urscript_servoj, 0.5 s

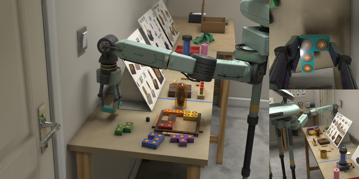R joints -40 104 86 66 79 100 97, 845 69 64, 0 0 -100, 83 -56 0, 55. Torso joints 592. Base. Camera 1008 1533 680, -17 -92 -35, -98 18 0
servoj([-0.7052, 1.8217, 1.4957, 1.1532, 1.3746, 1.7384, 1.6930])
rq_move(139)
set_torso([0.592])
set_base([0.000, 0.000, 0.0000])

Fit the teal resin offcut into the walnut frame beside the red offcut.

servoj([-0.8505, 1.8693, 1.4823, 1.3185, 1.3011, 1.7289, 1.0336])
rq_move(160)
